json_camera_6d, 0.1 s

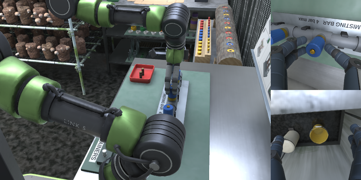R -20 261 548, 4 81 58, 98 9 -19, 126, tips 0 -75 146, 12 74 147, -12 74 147. L 125 -7 866, -4 95 31, 25 -29 92, 34, tips 0 26 145, 12 -26 147, -12 -25 147. Base. Camera 617, -4 -81 -58
{"right": {"position": [-0.020, 0.261, 0.548], "rotation": [0.211, -0.575, 0.790, 0.977, 0.093, -0.194], "gripper": 0.126, "thumb": [0.000, -0.075, 0.146], "index": [0.012, 0.074, 0.147], "middle": [-0.012, 0.074, 0.147]}, "left": {"position": [0.125, -0.007, 0.866], "rotation": [-0.967, -0.112, 0.228, 0.251, -0.287, 0.924], "gripper": 0.034, "thumb": [0.000, 0.026, 0.145], "index": [0.012, -0.026, 0.147], "middle": [-0.012, -0.025, 0.147]}, "base": [0.000, 0.000, 0.000]}

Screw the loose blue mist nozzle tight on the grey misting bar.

{"right": {"position": [-0.021, 0.261, 0.548], "rotation": [0.211, -0.575, 0.791, 0.977, 0.092, -0.194], "gripper": 0.126, "thumb": [0.000, -0.075, 0.146], "index": [0.012, 0.074, 0.147], "middle": [-0.012, 0.074, 0.147]}, "left": {"position": [0.123, -0.007, 0.866], "rotation": [-0.916, 0.263, -0.302, -0.365, -0.240, 0.899], "gripper": 0.036, "thumb": [0.000, 0.026, 0.145], "index": [0.012, -0.026, 0.147], "middle": [-0.012, -0.025, 0.146]}, "base": [0.000, 0.000, 0.000]}
